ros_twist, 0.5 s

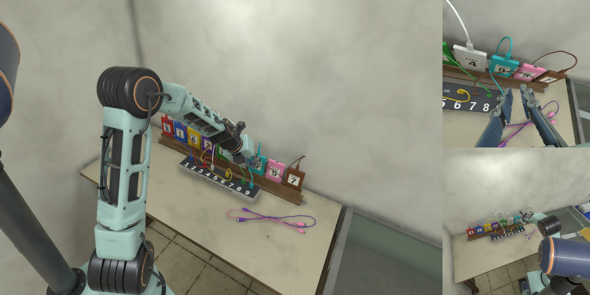R 611 88 193, 62 -10 -78, 47 -75 47, 19. Base. Camera -33 -328 865, 57 53 -62, 70 -71 3

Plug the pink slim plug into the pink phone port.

twist: {linear: {x: -0.006, y: -0.090, z: -0.026}, angular: {x: -0.60, y: 0.26, z: 0.32}}
gripper: {position: 0.019}
cmd_vel: {linear: {x: 0.000, y: 0.000}, angular: {z: 0.000}}
